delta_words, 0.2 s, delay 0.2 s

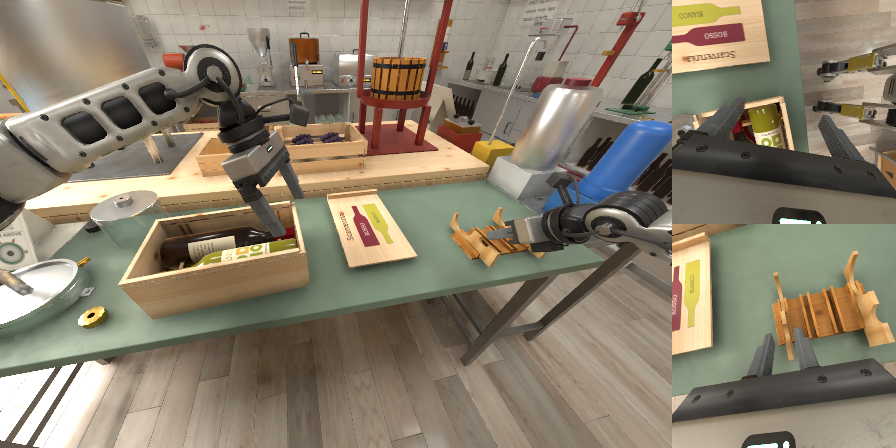R 385 349 395, -13 74 66, 98 0 19, 28. L -86 232 329, 34 94 -5, -15 0 -99, 104. Base. Camera 449, 0 63 78, 100 0 0

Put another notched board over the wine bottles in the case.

R left 6 down 37 away 33 tipright 1 L right 0 B500500500
